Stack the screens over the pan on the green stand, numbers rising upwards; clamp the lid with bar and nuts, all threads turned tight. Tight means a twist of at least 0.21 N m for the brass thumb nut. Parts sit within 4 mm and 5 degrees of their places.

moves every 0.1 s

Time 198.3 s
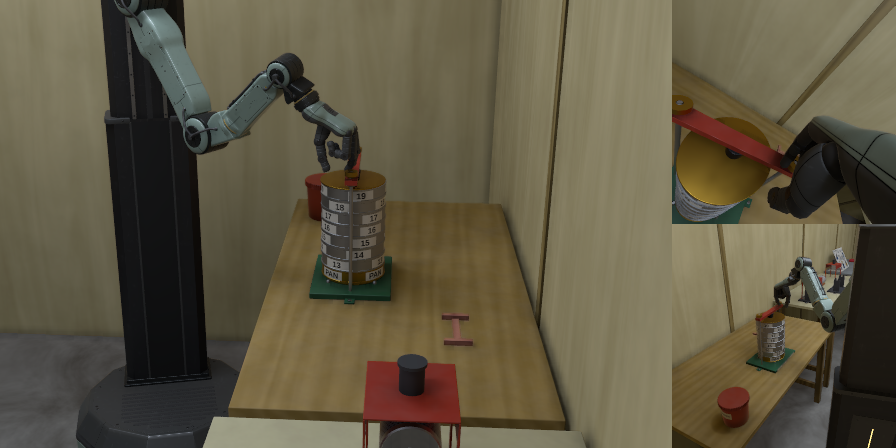C520 R503662786500600500597500476020t519528649i520580649m508553590r486548580e417654832

R511500491i499505501
R507499488
R504500483i498507501
R498500477
R491500476
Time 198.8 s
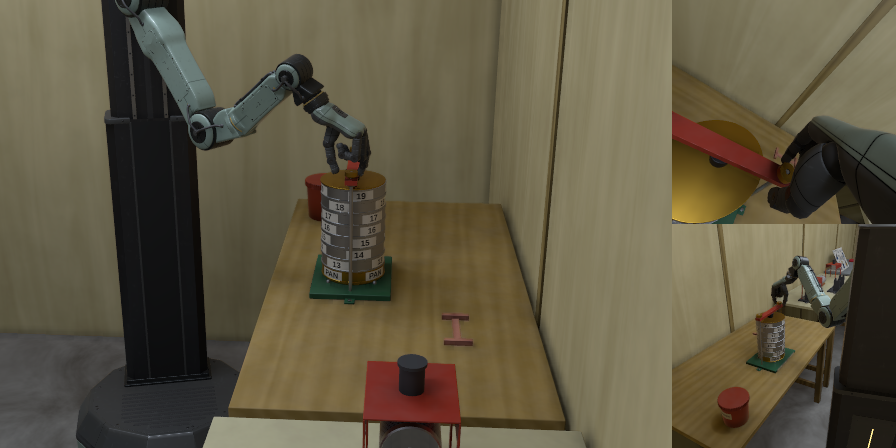C520 R507662780500600500597500477025t519528649i520591651m508553590r486548580e420650828

R487501483i499496499
R486500493i499494499
R486499502i500495499
R486500506i500495499
R489501510i500494499
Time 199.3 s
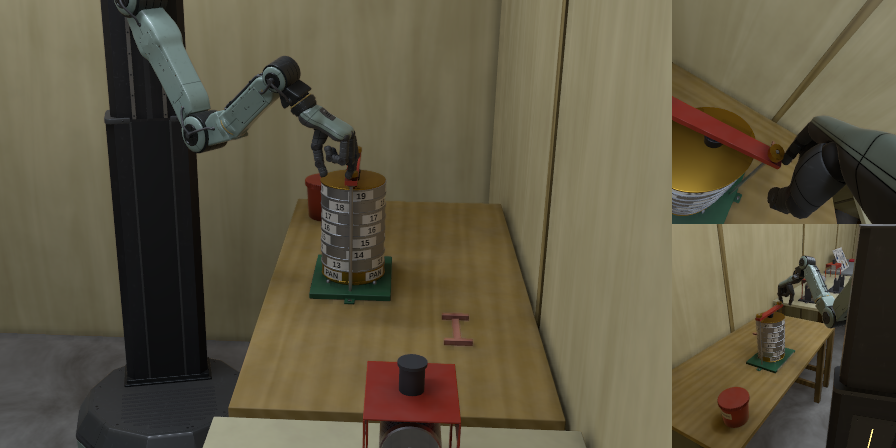C520 R500662775501600500597499476024t519528649i519588650m508553590r486548580e416652827

R496501517i500493499
R502500522
R507500522
R512501516i498503500
R515501505i498504501
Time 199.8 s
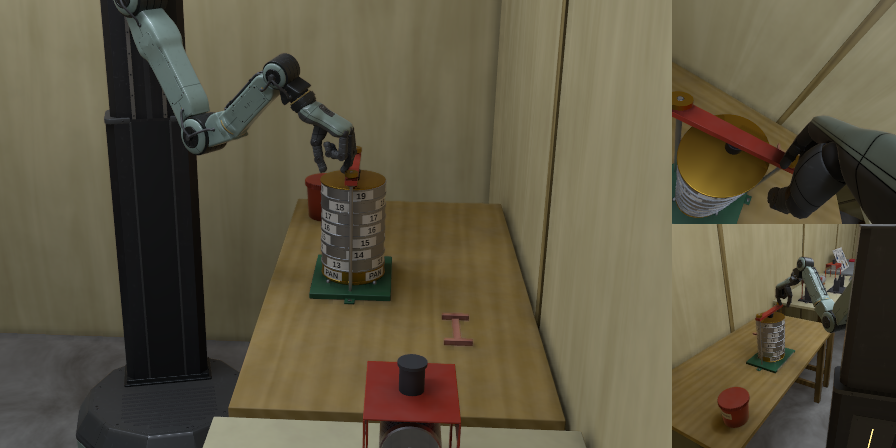C520 R501662785501600500597499476020t519527649i520580649m508553590r486548580e415654832

R515500497i498505501
R513500492
R509500490i498507501
R504500488i498509501
R500500488i498508501
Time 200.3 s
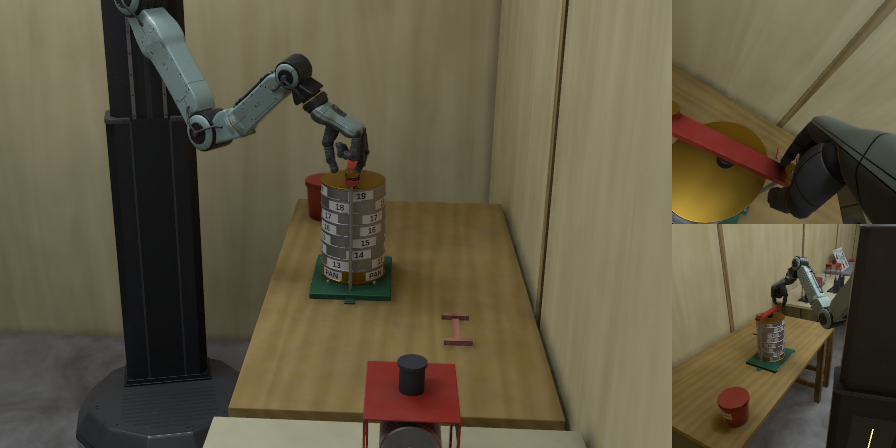C520 R507662783500600500597500477023t519528649i520586650m508553590r486548580e419651830

R497500492
R497500497i499499500
Ri499496499
Ri500493499
R499500496i500491499
